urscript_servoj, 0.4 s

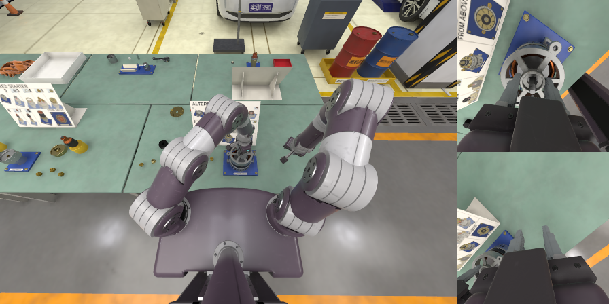R joints 23 14 47 110 0 -15 14, 395 -328 220, 37 -15 -92, -58 -81 -10, 41. L joints -37 58 12 85 0 26 -33, 417 -78 144, -1 1 -100, -94 -34 0, 51. Torso joints 865. Base. Head 0 62. Camera 7 -2 921, 47 0 -88, 0 -100 0
servoj([0.3941, 0.2427, 0.8258, 1.9156, -0.0069, -0.2581, 0.2512]) # right
rq_move(144) # right
servoj([-0.6421, 1.0068, 0.2028, 1.4784, -0.0016, 0.4588, -0.5836]) # left
rq_move(116) # left
set_torso([0.865])
set_base([0.000, 0.000, 0.0000])
set_head([0.0014, 1.0809])

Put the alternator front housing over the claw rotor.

servoj([-0.6416, 1.0561, 0.2128, 1.4451, -0.0006, 0.4303, -0.5865]) # left
rq_move(143) # left
set_base([0.000, 0.000, -0.0001])
set_head([0.0002, 1.0810])
